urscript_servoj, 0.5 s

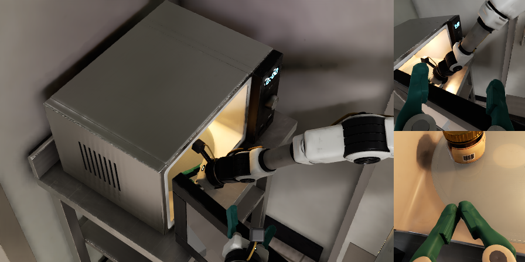R joints -39 84 -23 60 0 -13 -153, 656 83 37, 76 25 -60, 32 -95 3, 0. L joints 99 56 64 123 -148 -58 -154, 387 233 287, 39 -90 -18, -86 -29 -42, 72. Torso joints 870. Camera 145 758 1253, 37 -52 -77, -82 -58 0
servoj([-0.6738, 1.4623, -0.4027, 1.0522, -0.0044, -0.2335, -2.6627]) # right
rq_move(255) # right
servoj([1.7276, 0.9771, 1.1087, 2.1505, -2.5802, -1.0165, -2.6911]) # left
rq_move(0) # left
set_torso([0.870])

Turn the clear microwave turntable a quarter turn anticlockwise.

servoj([-0.5568, 1.6753, -0.3752, 0.6623, -0.0595, -0.0872, -2.6467]) # right
servoj([1.7282, 0.9777, 1.1080, 2.1500, -2.5810, -1.0184, -2.6915]) # left
